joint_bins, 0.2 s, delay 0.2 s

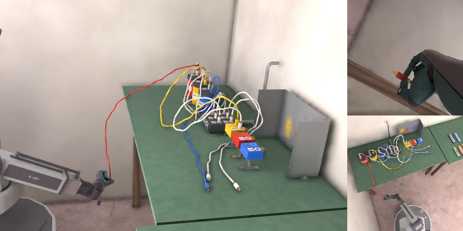R joints -31 60 54 96 -61 158, 469 461 329, 57 80 -20, -82 58 0, 0, tips 18 36 105, 20 57 103, 7 32 70, -8 29 64, -17 31 57. Torso joints 147. Base. Camera 994 -1402 1518, -9 92 -38, 99 12 5

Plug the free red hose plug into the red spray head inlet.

128 128 128 128 128 128 0 128 128 128 128 128 128 128 128 128 128 128 128 128 128 128 132 128 128 128
